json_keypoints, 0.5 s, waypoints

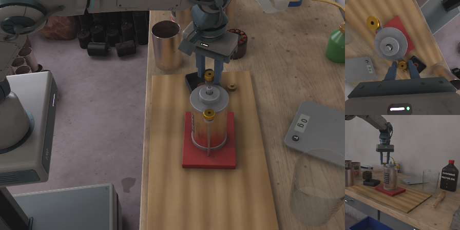R 614 -55 195, 0 0 -100, -81 59 0, 31. Camera 502 -737 868, 2 65 -76, 99 -10 -6
{"arm": {"points": [613.7, -55.5, 315.2, 634.2, -70.3, 195.2, 593.1, -40.5, 195.2]}}

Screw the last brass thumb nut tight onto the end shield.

{"arm": {"points": [613.0, -55.4, 314.7, 634.3, -41.7, 194.7, 591.5, -69.1, 194.7]}}
